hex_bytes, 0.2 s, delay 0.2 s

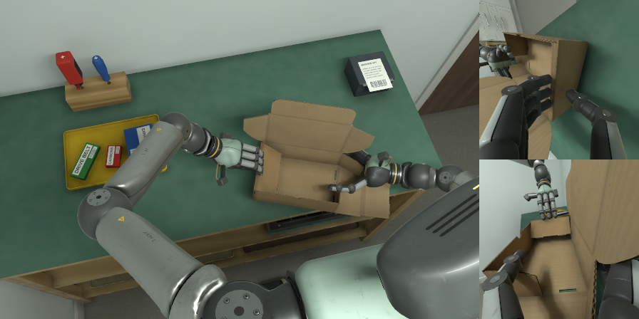R 275 1109 475, -98 10 16, 17 4 98, 109, tips 0 -64 145, 23 64 147, 0 63 147, -23 63 147. L 40 1106 480, 71 71 -2, -70 70 10, 21, tips 0 20 144, 23 -20 147, 0 -19 147, -23 -18 146. Base. Camera 2004, 0 91 41, 100 0 0

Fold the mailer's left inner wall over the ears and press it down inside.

7FF8028068008008002358008008008008008008008008008008008008027E68217847F7807C9880081A8008007C58098007D07FD8007C77FC800800800
